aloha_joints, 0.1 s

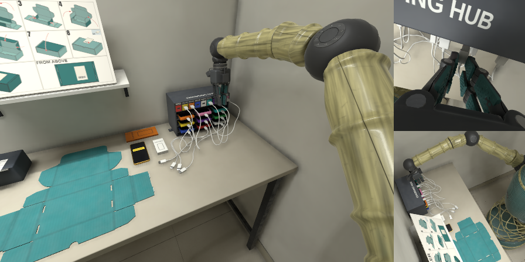R joints 123 8 40 55 -37 -90 1, 920 -85 180, -16 -7 -98, 44 -90 -1, 15. Torso joints 484. Base. Camera 139 3 531, 83 3 -56, 3 -100 0
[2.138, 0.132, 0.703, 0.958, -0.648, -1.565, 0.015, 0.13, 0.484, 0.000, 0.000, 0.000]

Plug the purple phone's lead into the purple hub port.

[2.128, 0.118, 0.701, 0.930, -0.647, -1.580, 0.010, 0.00, 0.484, 0.000, 0.000, 0.000]
